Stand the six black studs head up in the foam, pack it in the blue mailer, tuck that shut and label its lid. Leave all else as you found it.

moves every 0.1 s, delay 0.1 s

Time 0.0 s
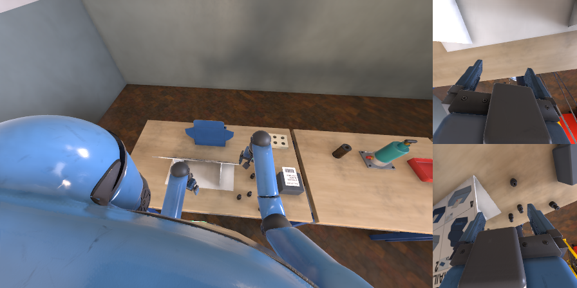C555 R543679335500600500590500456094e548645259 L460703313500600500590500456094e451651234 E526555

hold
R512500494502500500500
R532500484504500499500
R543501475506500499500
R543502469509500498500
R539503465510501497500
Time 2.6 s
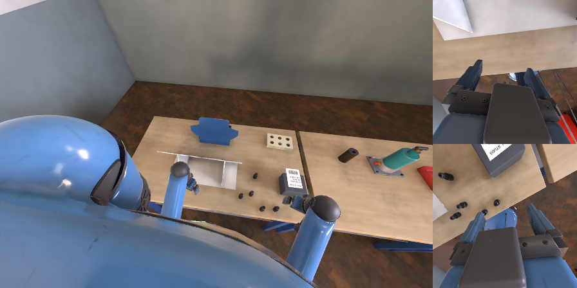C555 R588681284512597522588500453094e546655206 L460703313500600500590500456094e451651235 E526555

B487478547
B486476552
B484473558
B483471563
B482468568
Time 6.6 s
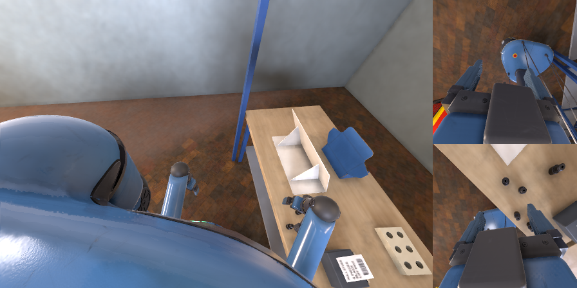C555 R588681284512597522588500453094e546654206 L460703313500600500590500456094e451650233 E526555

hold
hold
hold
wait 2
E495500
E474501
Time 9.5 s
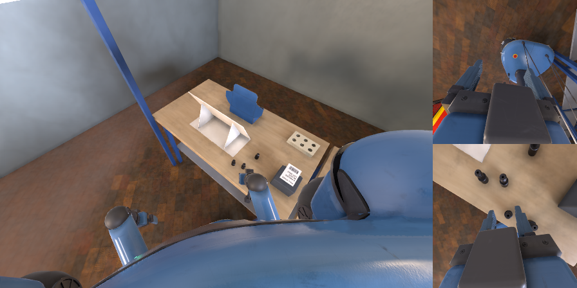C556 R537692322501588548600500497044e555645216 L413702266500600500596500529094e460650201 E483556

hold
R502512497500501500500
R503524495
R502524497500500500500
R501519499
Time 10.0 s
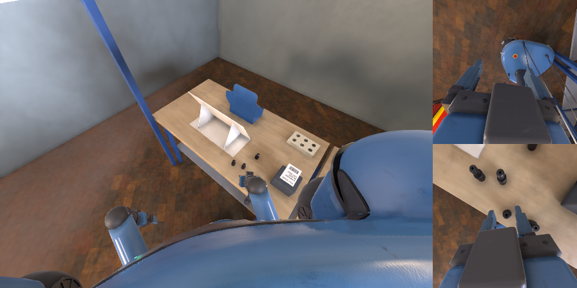C556 R538698320501588548600500496044e555644214 L413702265500600500596500529094e460650201 E483556

R500511499
hold
R500500500
R500500500500500500460
R500500500500500500460
R500499500500500500460
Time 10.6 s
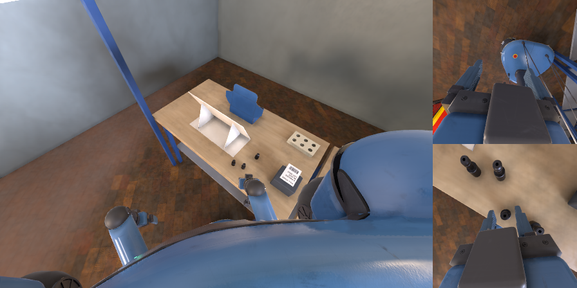C556 R538703320501588548600500497044e555644214 L413702265500600500596500529094e460650201 E483556

R500499500500500500463
R500500500
hold
R500499500
R500491500
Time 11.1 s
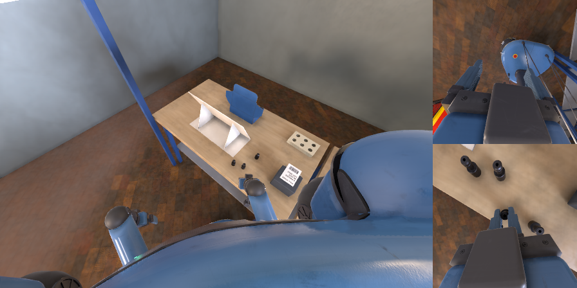C556 R538703320501588548600500497017e555644214 L413702265500600500596500529094e460650201 E483556

R500480500
R500472500
R500470500
R500480500
hold
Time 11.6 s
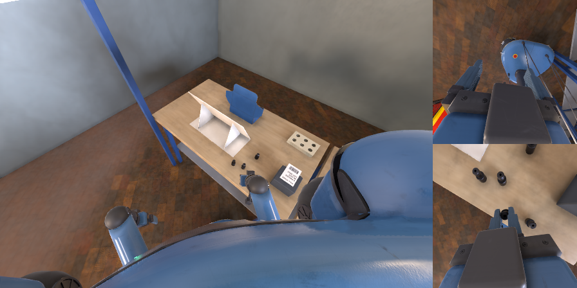C556 R538691320501588548600500497017e555644214 L413702265500600500596500529094e460650201 E483556

hold
R500500500
R502498503500501500500
R510489517500505500500
R519481531500509500500
R528485538500511500500
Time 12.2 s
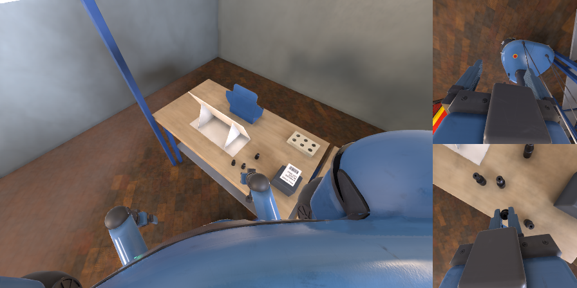C556 R540689323503588548600501493017e552646217 L413702266500600500596500529094e459650201 E483556

R534495539500511499500
R538501537500511499500
R540504534500511500500
R540505533500512500500
R540506533500512499500
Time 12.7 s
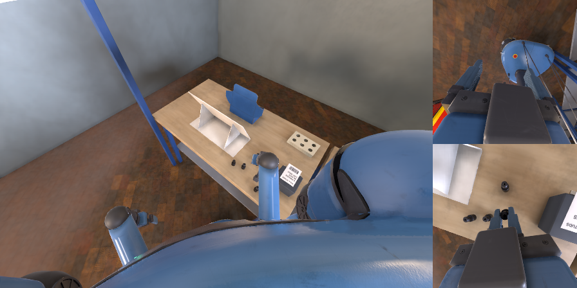C556 R559686343512588546596501473017e544654239 L413702265500600500596500529094e460650201 E483556

R540506534500511499500
R540506534501511500500
R540505533501512500500
R540503532500511499500
R541502531500507499500
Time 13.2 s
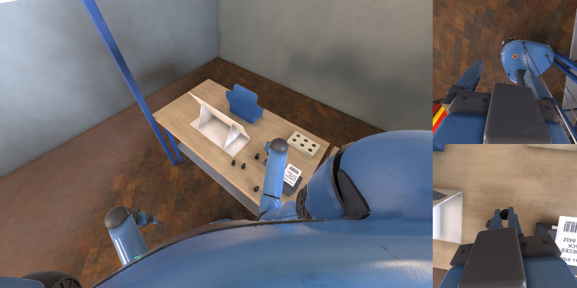C556 R581690361522588543588501453017e547655261 L413702265500600500596500529094e460650201 E483556

R541501531
R542499530
R542498529
R543497529
R543497529
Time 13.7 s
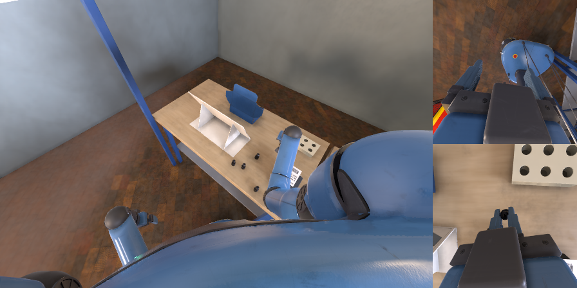C556 R605690378525588541585500447017e558650282 L413702265500600500596500529094e460650201 E483556

R543497528
R542497528
R542498529
R540502527
R531509521
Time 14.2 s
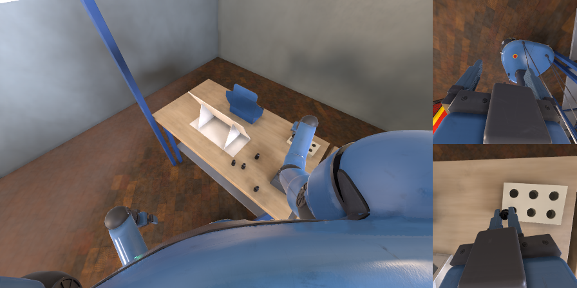C556 R629689394525588541585500447017e573638302 L413702265500600500596500529094e460650201 E483556

R520513514
R509509507
R502503502
hold
hold
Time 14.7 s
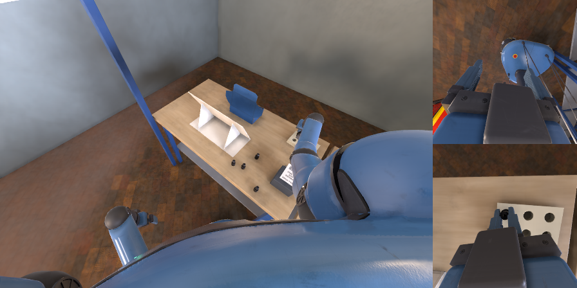C556 R639694401525588541585500447017e581627311 L413702265500600500596500529094e459650201 E483556

hold
hold
hold
R499499501
hold
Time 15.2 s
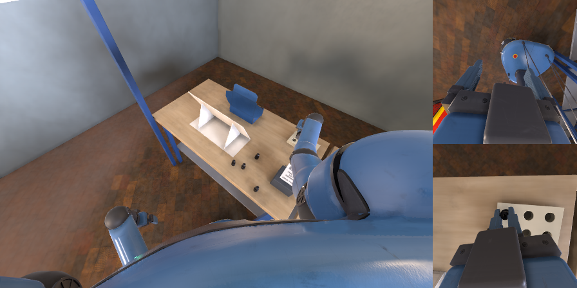C556 R639694401525588541585500447017e581627311 L413702265500600500596500529094e459650201 E483556

hold
hold
R501500495
R501500492
R501502494
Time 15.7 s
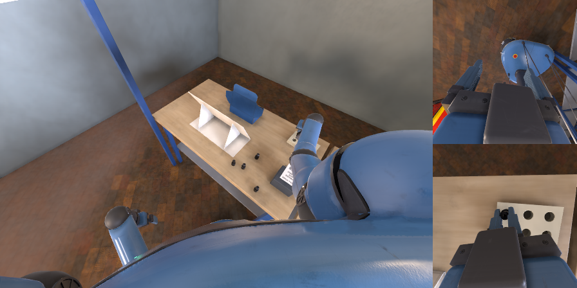C556 R639694400525588541585500447017e581627310 L413702265500600500596500529094e459650201 E483556

R500504498
R500508500
R500511500
R499513500
R498517498
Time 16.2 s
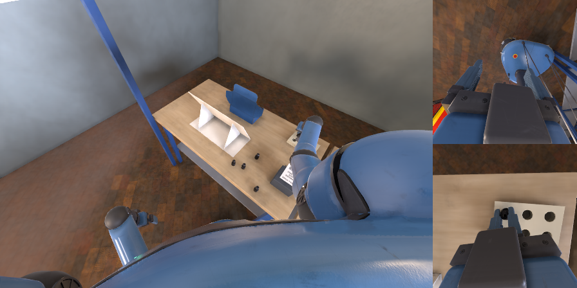C556 R640696400526587542585500448017e582628310 L413702266500600500596500529094e460650201 E483556

R498518497
hold
hold
R498508496
R498500496
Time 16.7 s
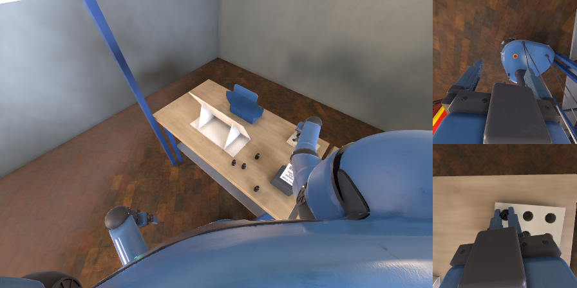C556 R641697401527586543585500448017e583627312 L413702266500600500596500529094e460650202 E483556

R499496499500501500500
R500494502504501498500
R500494502504500498500
hold
R500499500
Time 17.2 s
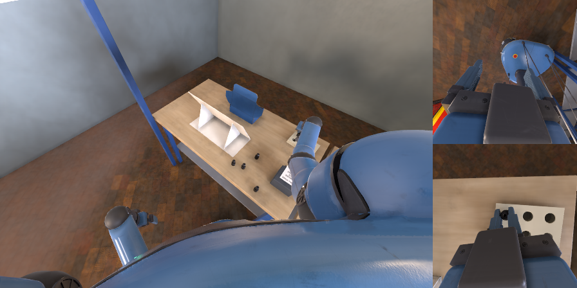C556 R640695400528585545585500447017e580630308 L413702265500600500596500529094e460650201 E483556

hold
hold
hold
R499499498503500499500
R498499497506500498500
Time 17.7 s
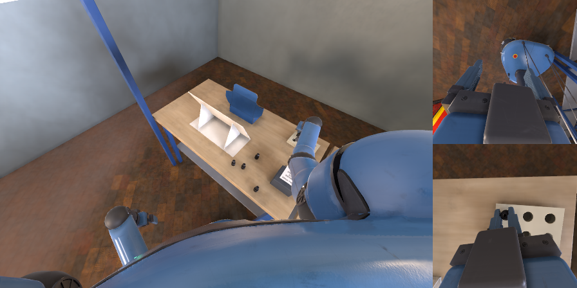C556 R640695400528585545585500447017e580630308 L413702265500600500596500529094e459650201 E483556

R498499497
R500499499
R500502500
R500506500
R500508500
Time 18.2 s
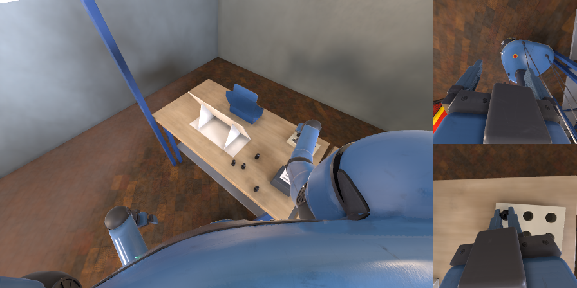C556 R640696399529582549585502447017e578633305 L413702265500600500596500529094e459650201 E483556

R500509500
R500510500
R500508500
R499505499
hold
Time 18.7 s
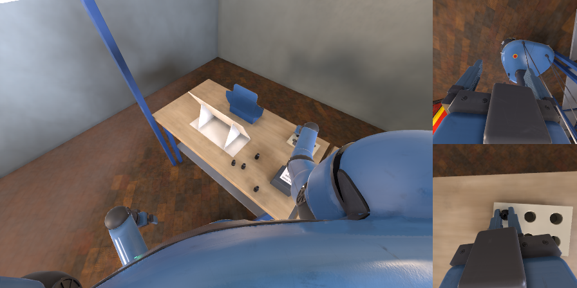C556 R640701399529582549585502447017e579632306 L413702265500600500596500529094e459650201 E483556

hold
R500500500500500500517
hold
hold
hold
hold
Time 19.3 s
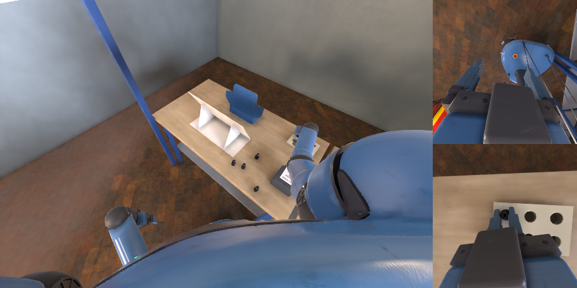C556 R640701400529582549585501447027e580632307 L413702265500600500596500529094e460650201 E483556

hold
R498497498
R491486491
R483475484499500501510
R474479475498500501500
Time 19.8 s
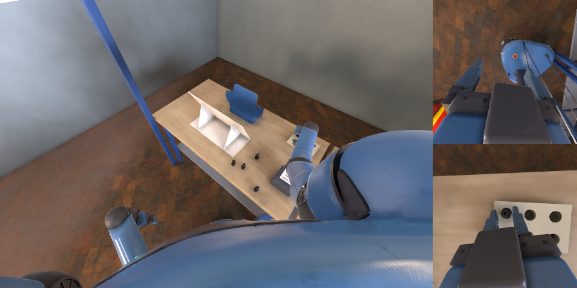C556 R638699398529582549585501447034e577635303 L413702265500600500596500529094e459650201 E483556

R465492467497500501500
R458501465497500501500
R455502469498500501500
R452501474498500501500 L500500500
R449499477497500501500
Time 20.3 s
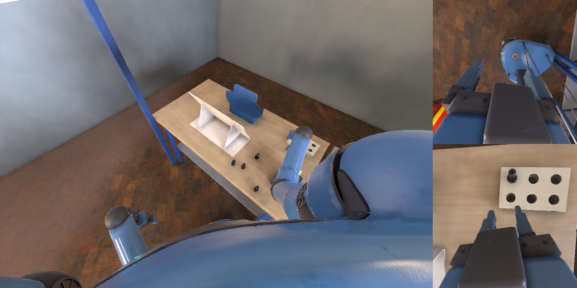C556 R618694382528584546585501447044e563648286 L413702265500600500596500529094e460650201 E483556

R448498481497500502500
R448497483
R447496484498500501500
R447495483497500501500
R448495482
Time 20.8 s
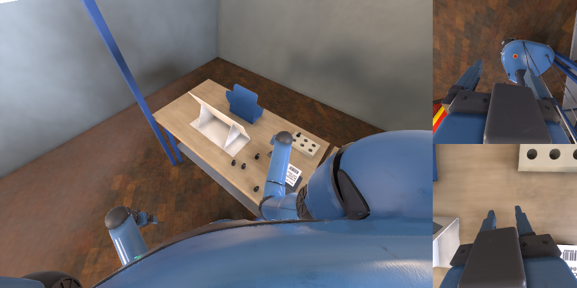C556 R590692371526587542585500447044e550654271 L413702265500600500596500529094e460650201 E483556

R449496481499499501500
R455500482
R464505485500500501500
R478506490
R492503496
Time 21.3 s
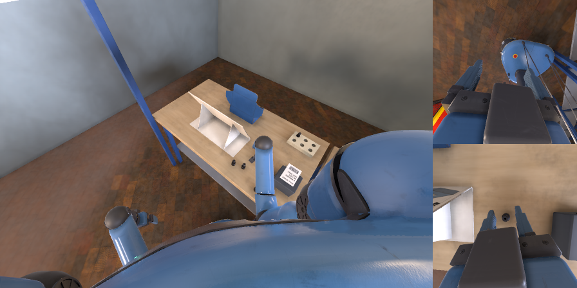C556 R565691362525588541585500447044e546655260 L413702265500600500596500529094e460650201 E483556

hold
hold
R502513499
R503526498
R502526498
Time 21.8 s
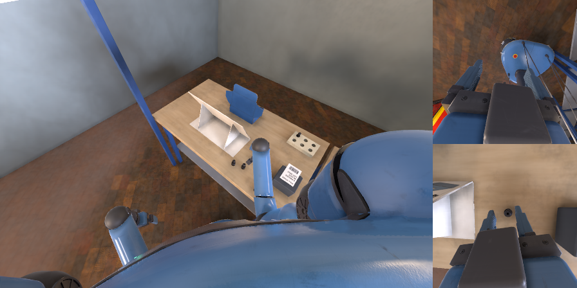C556 R563694361525588541585500447044e546655258 L413702265500600500596500529094e460650201 E483556

R500520499
R500511499
hold
hold
R500500500500500500460
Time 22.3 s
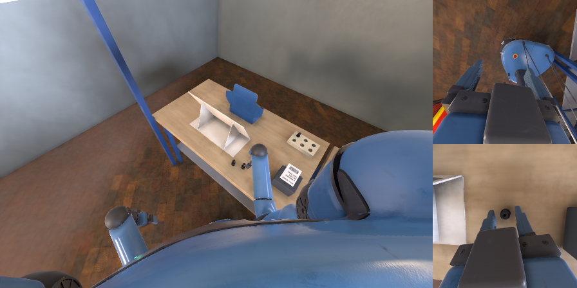C556 R563703360525588541585500447044e546655256 L413702265500600500596500529094e460650201 E483556

R500500500500500500460
R500499500500500500460
hold
hold
R500500500500500500470
hold
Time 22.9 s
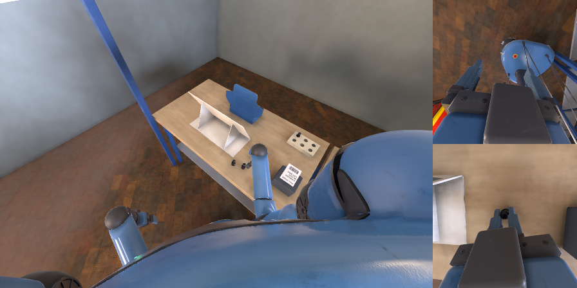C556 R563703360525588541585500447017e545655256 L413702265500600500596500529094e460650201 E483556

hold
R500498500
R500490500
R500481500
R500473500
R500470500
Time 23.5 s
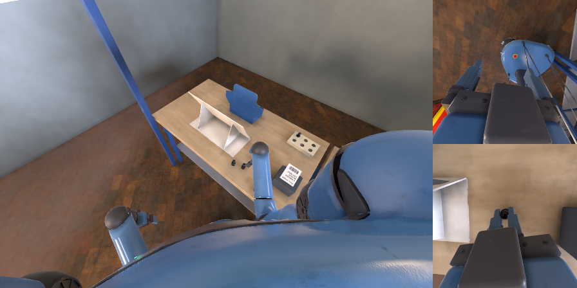C556 R563697360525588541585500447017e545655257 L413702265500600500596500529094e460650201 E483556

R500480500
R500493500
hold
hold
R522498508
R545497516
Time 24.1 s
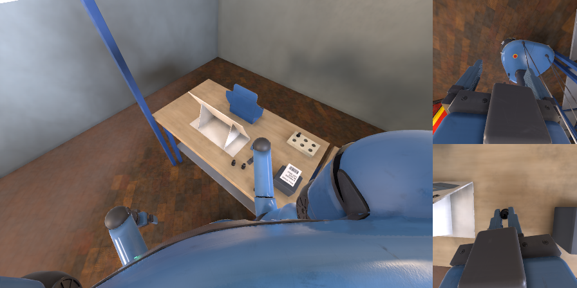C556 R563691360525588541585500447017e546655258 L413702265500600500596500529094e460650201 E483556

R553498518
R553498517
R552497517
R552497517
R552497517
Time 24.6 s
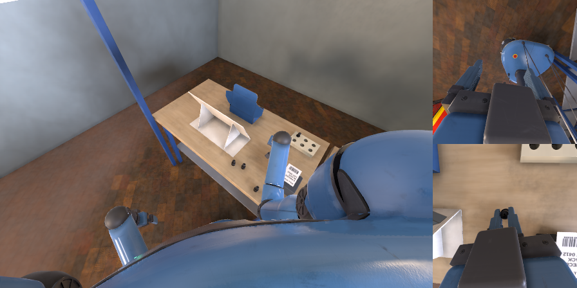C556 R590690369525588541585501447017e550654271 L413702265500600500596500529094e459650201 E483556

R552497518
R552497518
R552497517
R552497517
R552497518
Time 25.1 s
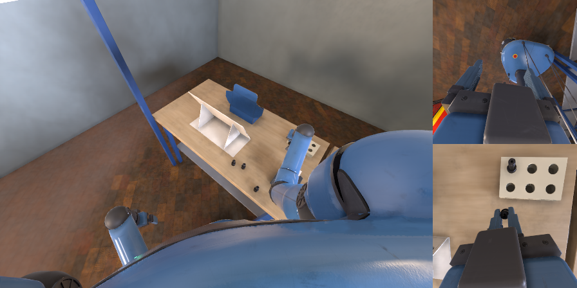C556 R619689379525588541585500447017e564648287 L413702265500600500596500529094e460650201 E483556

R551498518
R549501517
R539508513
R526514508
R512510504
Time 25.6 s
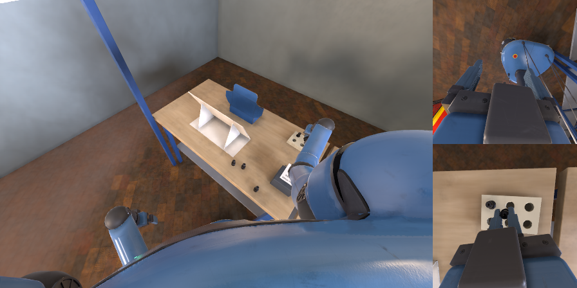C556 R646690388525588541585501447017e582634301 L413702265500600500596500529094e459650201 E483556

hold
hold
hold
hold
R500500500
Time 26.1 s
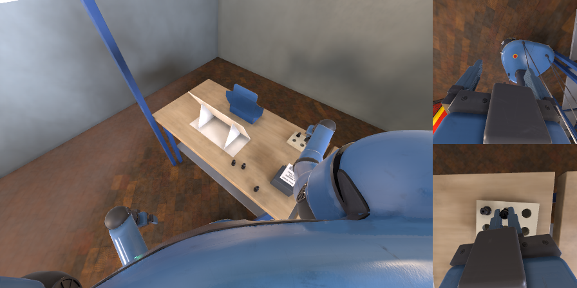C556 R649693389525588541585500447017e584631303 L413702265500600500596500529094e460650201 E483556

R500502500
R500505500
R500507500
R500507500
R500507500
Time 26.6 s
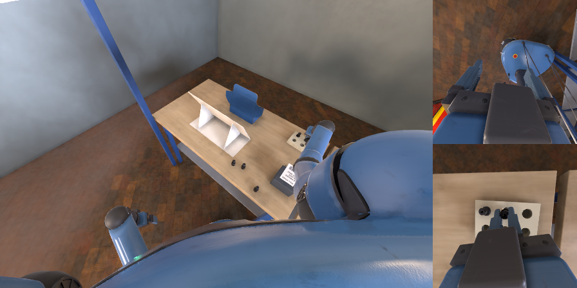C556 R649695389525588541585500447017e585631304 L413702265500600500596500529094e459650201 E483556

R500508500
R499510499
R499510499
R500508500
R500503500
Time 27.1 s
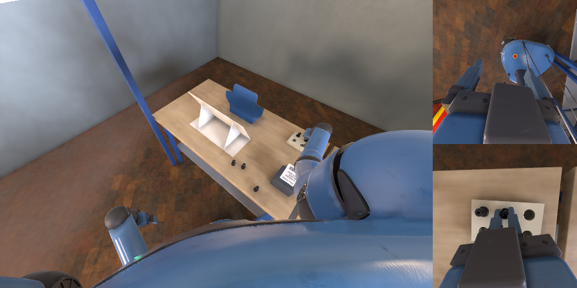C556 R649700389525588541585500447017e585630305 L413702265500600500596500529094e459650201 E483556

hold
hold
R500501499499500500517
hold
hold
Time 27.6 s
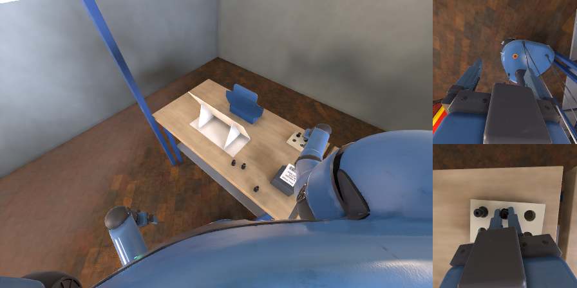C556 R649701389525588541585500447017e586629305 L413702265500600500596500529094e460650201 E483556

hold
hold
hold
R498497499
R491488493501499500500
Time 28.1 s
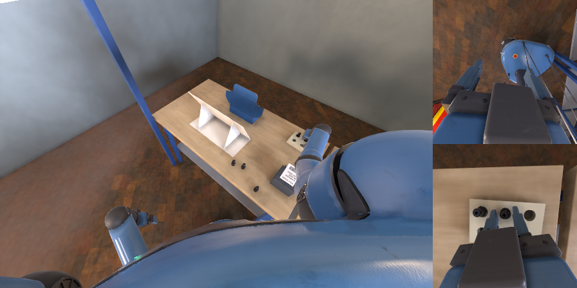C556 R649701389525588540585500447034e586629305 L413702265500600500596500529094e459650201 E483556

R483478485501497500500
R475483476500497500500
R467496468500497500510
R460506466500496500500
R457507469500496500500
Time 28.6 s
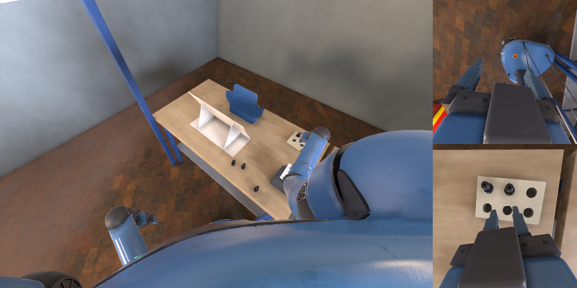C556 R636695377523588542587500451035e574643292 L413702265500600500596500529094e460650201 E483556

R454505473500496501500
R452502477500496501500
R450499481499496500500
R448497485500497500500
R447495487500497500500
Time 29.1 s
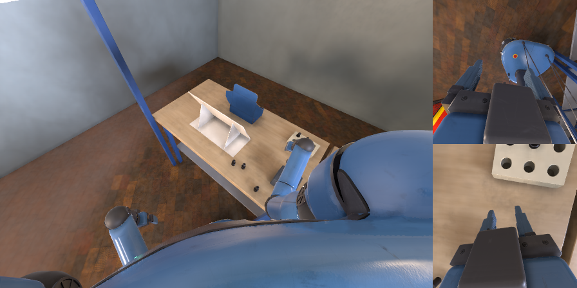C556 R610696364520588543591500458044e557653273 L413702265500600500596500529094e460650201 E483556

R447495487500496501500
R448495487500496501500
R448495487500496500500
R448495487500496500500
R448495486500496501500
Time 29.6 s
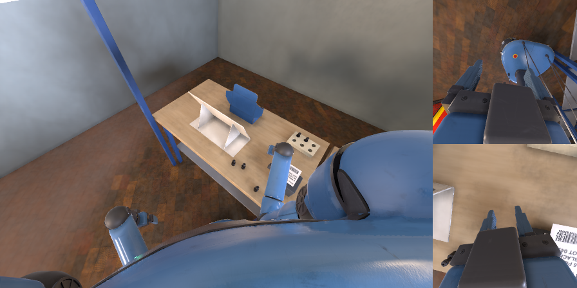C556 R581693357518588545593500464044e546655258 L413702265500600500596500529094e460650201 E483556

R448494485500496501500
R449495484500496500500
R449496483500497500500
R449496483500498501500
R455499484
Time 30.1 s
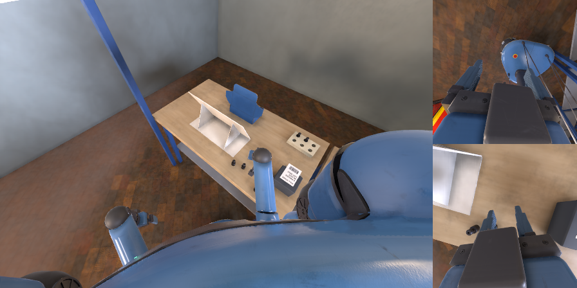C556 R553690349515588546595499470044e545654244 L413702265500600500596500529094e460650201 E483556

R464505487
R476506492
R490504497
hold
R500500500
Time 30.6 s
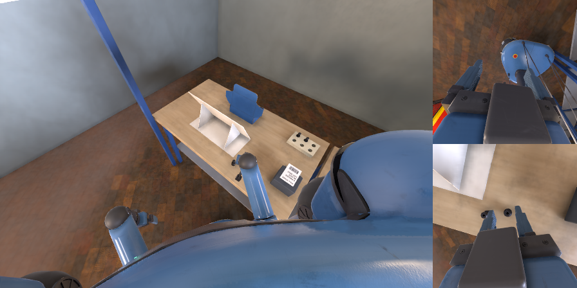C556 R539692344514588546595500470044e549654240 L413702265500600500596500529094e460650201 E483556

hold
R500508499
R502521498
R502526498
R501522499
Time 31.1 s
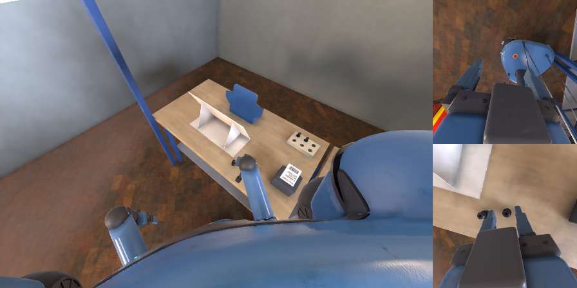C556 R540698343514588546595500470044e549654239 L413702265500600500596500529094e460650201 E483556

R500514499
hold
hold
R500499500500500500460
R500500500500500500460
R500500500500500500460
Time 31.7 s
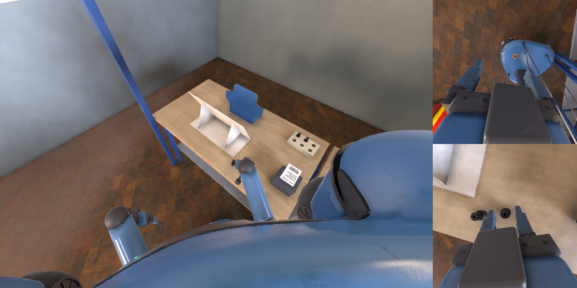C556 R540703343514588546595500470044e550653238 L413702265500600500596500529094e460650201 E483556

hold
hold
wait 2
R500499500500500500460
hold
hold
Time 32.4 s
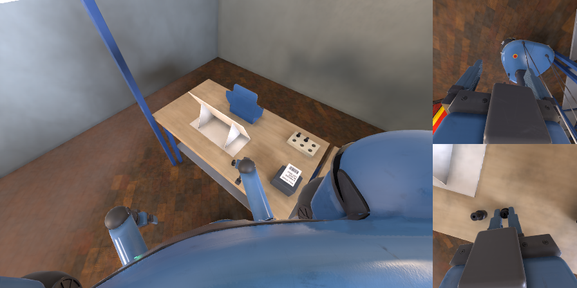C556 R540703343514588546595500470017e550653238 L413702265500600500596500529094e460650201 E483556

hold
R500494500
R500484500
R500475500
R500469500
R500475500
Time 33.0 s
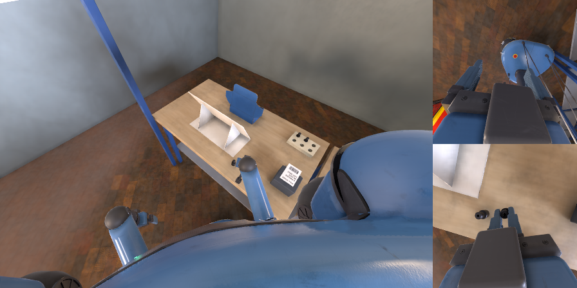C556 R540697343514588546595500470017e549653239 L413702265500600500596500529094e460650201 E483556

hold
hold
R500500500
hold
R514499504500501500500
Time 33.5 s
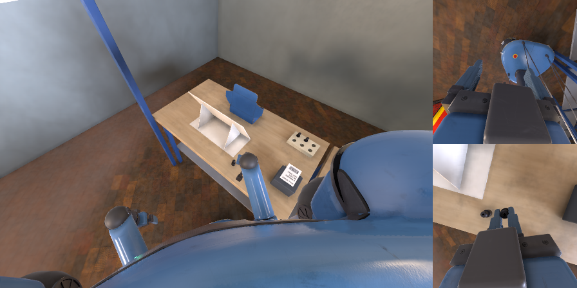C556 R540690343514588546595500470017e549654240 L413702265500600500596500529094e460650201 E483556

R535499511500502500500
R549498515500503500500
R552498516500504500500
R552498516500504499500
R552498516500503499500
